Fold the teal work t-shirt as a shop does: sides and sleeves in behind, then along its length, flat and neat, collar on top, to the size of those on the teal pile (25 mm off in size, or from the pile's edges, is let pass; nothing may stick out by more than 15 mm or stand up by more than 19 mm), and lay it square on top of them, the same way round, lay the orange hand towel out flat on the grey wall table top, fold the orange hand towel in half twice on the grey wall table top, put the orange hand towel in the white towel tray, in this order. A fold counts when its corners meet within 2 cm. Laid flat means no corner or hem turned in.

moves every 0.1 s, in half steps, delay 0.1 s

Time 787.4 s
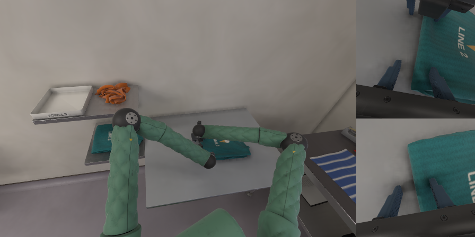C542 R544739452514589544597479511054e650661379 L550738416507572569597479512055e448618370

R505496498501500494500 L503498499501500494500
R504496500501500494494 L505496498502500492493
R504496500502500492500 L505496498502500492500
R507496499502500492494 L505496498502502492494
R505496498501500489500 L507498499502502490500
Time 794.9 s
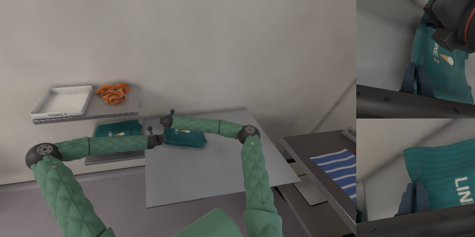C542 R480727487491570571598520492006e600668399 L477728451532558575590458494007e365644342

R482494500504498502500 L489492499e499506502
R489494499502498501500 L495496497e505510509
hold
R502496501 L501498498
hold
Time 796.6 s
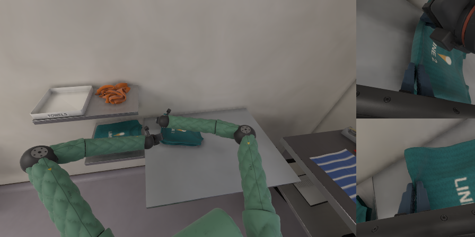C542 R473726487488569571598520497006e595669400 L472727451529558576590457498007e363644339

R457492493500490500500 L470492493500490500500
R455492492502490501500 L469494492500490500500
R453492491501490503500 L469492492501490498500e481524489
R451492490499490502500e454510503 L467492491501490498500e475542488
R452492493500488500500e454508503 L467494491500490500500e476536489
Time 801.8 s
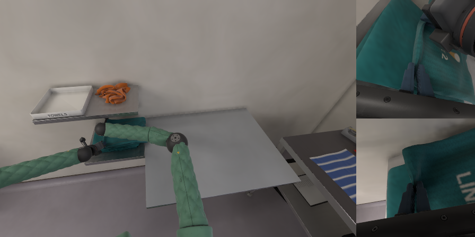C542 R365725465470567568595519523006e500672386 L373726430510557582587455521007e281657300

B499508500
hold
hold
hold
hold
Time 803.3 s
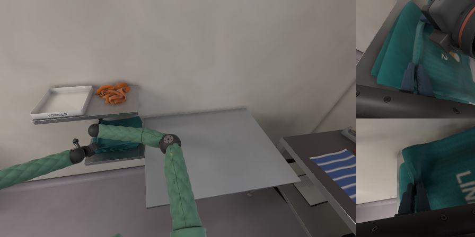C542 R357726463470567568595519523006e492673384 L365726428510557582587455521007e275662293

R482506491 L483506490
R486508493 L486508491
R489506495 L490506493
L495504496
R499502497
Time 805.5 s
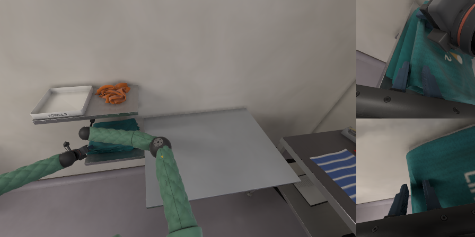C542 R344728459471567568596519523029e479675382 L353728424511556582587455519025e270667282

R483490490 L481498489
R486484487 L484492486e494514488
R492480485 L490486484e494518488
R495482487 L493484486e498512495
R501484489 L499484488
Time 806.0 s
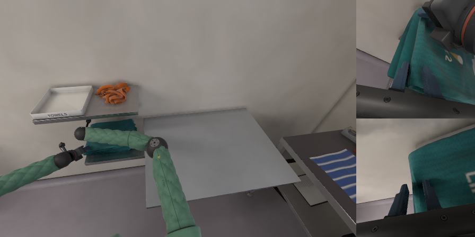C542 R339726456470567568595519523029e477674381 L348727421510557582587455521027e268670277

R503488495
hold
hold
R502498496
hold
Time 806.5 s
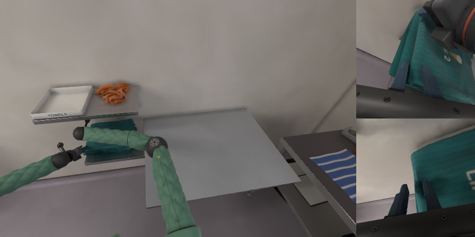C542 R339724456470567568595519523029e477673381 L348726420510557582587455521027e268670276

hold
R512494499502502501500 L496494498
R521492497504504502500 L489492499500500500497
R534490494504506502500e512498503 L482490500
R542488491505508503500 L477490502
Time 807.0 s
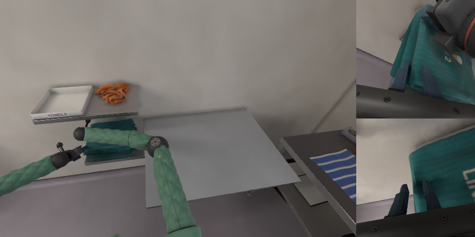C542 R342724455471566570596520521029e480672381 L346726420510557582587455521025e267670275

R553484485507510503500 L472490502
R560486480507512503500 L470492503500500500495
R562484476510512502500 L470494503
R560484471510510502500 L471496504499502502495
R557484467511508501500e538488505 L474498503499504502500
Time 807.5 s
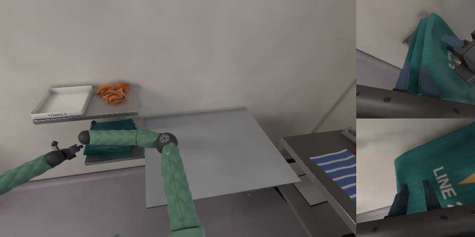C542 R356721451476559577597521514029e494667384 L338725422510557581587455520014e266671271

R556486465512506499500e534484503 L477502502501506503496
R555486459510502498500 L479506503501508503500
R553484459510502498500 L481508502499508502500
R549486457510502498500 L483508503499508502500
R546488453510502498500 L488508503501508503496
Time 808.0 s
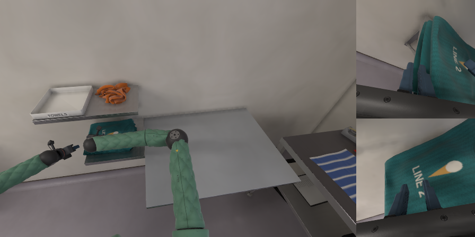C542 R370717441479552583597519512029e506662385 L332727423514558580589457515010e266672268

R545486451509502500500e522488500 L493510501501506503500
R542482449511502501500 L496512500499506502495
R540480448512504499500 L500512500499504502500
R536484446510502498500 L502512501
R535482444510502498500e508488497 L504514502
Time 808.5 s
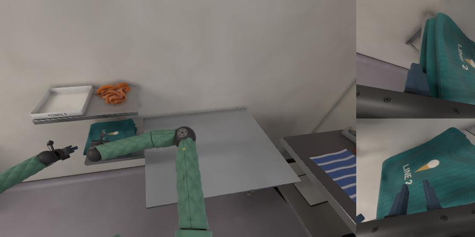C542 R381714428481544588598517512029e514657384 L330730424517558580590459511000e266672269

R535480444508502497500e506484496 L504514502
R531480444507502499500e504486497 L507514499
R529480443509502500500e499490497 L507516499
R525482448509502500500e495492497 L507514499
R519484456507502499500 L506512501
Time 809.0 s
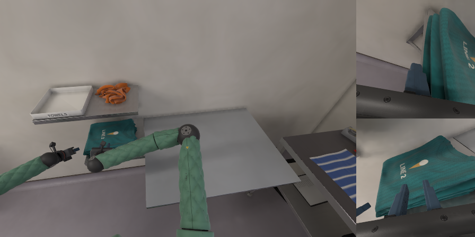C542 R389710413483537591598515512029e517651383 L331735424517558580590459511000e266673270

R513486468 L507508499
R509490476503500499500 L505506498
hold
L503496499
hold
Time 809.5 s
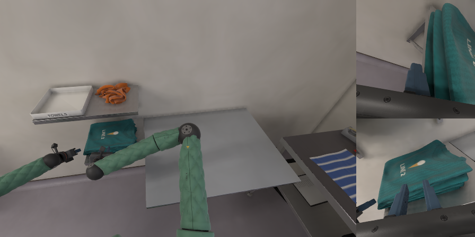C542 R391708407483534593598514512029e517650382 L332737425517558580590459511000e266673271

hold
hold
R504496497
hold
R502498496
R502498496
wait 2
L505496498
L509496500
L514496502
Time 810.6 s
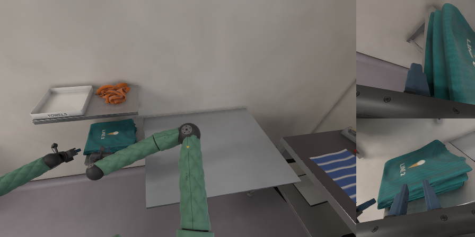C542 R391708407483534592598514512029e517650382 L332737425517558580590459511000e266673272

L518496504
L520496505
L519494507
L519494507
L519496507
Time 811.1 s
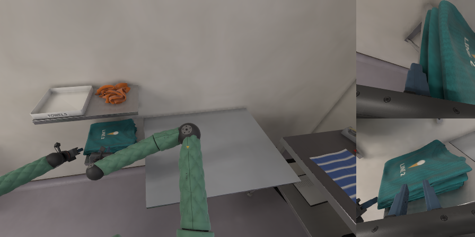C542 R391708407483534592598514512029e517650383 L336737426517558580590459511000e267673275

L519498507
L520500509
L520500509
L520500509
L520502509
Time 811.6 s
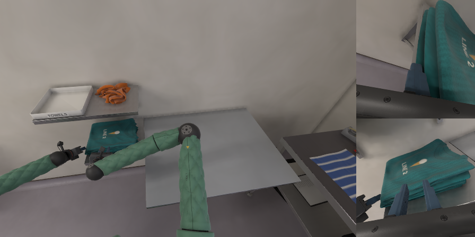C542 R391708407483534593598514512029e517650383 L340736428517558580590459511000e268672279

L520502509
L516502508
L514504507
hold
hold
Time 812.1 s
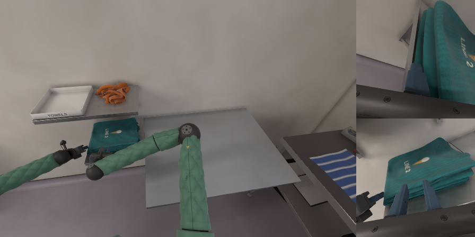C542 R391708407483534593598514512029e517650383 L343736430517557580590458511000e269672282

hold
L507504503
L511504505
L513504506
L514504507
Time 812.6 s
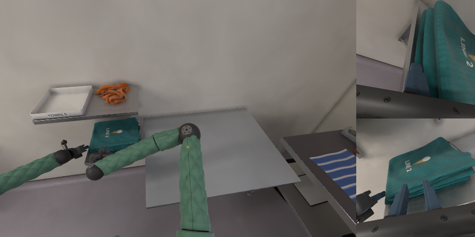C542 R391708407483534593598514512029e517650383 L344736431517557580590458511000e270672283

L515504510
L517504510
L514504509
L511504505
hold
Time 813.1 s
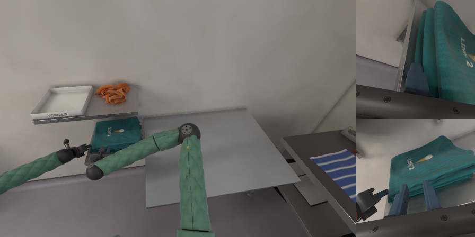C542 R391708407483534592598514512029e517650383 L347736433517557580590458511000e271672286

L506504501
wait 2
L496502498
L487500494
L476494486
L470480479499500502510
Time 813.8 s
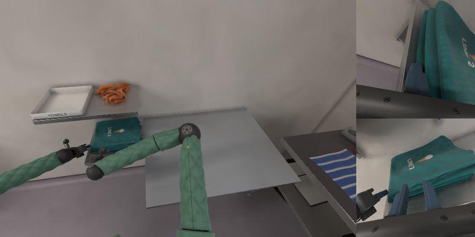C542 R391708407483534592598514512029e517650382 L344736432517558580590459511000e270672284

L471462468506506507508
L478450463510512511510
L488444461511512514500
L495442464511512514507
L501454470513516515500
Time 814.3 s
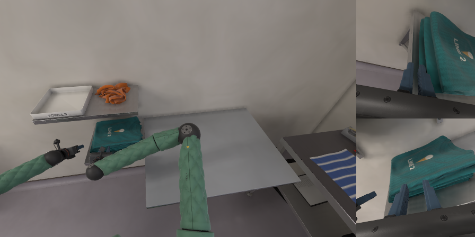C542 R391708407483534593598514512029e517650382 L339725423519554582594467500013e266672270

L504466478515518516503
L509474480516518514500
L511476481516520514503
L514476480516520514500
L516476481516518514503e497512488
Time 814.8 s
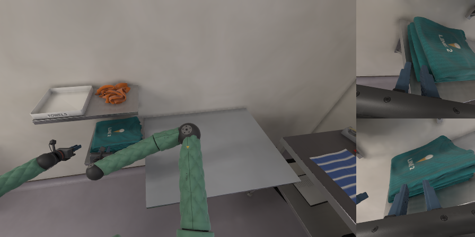C542 R391708407483534592598514512029e517650383 L340718418526545585596481480019e264674262

L518478480515518516500e498510490
L520480481515520516500e499506493
L519478483514518513500
L517484484511514510503
L515488487508510506500
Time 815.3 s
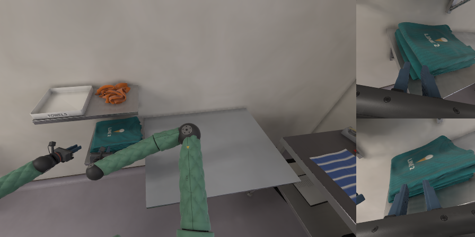C542 R391708407483534592598514512029e517650382 L344713414534538586593496464025e263676258

L512490493506508505500
hold
L504496497
hold
hold
R513496500500498500500
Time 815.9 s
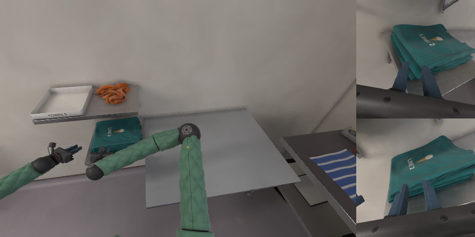C542 R391708407483534592598514512029e517650382 L346713413537537585592499461025e263676257

R528496502498494499500e529500500
R544498505499490497500e554496499
R556498509499486497500e572500497
R571500514497480496500e597504491
R581500521495476496500e619500483
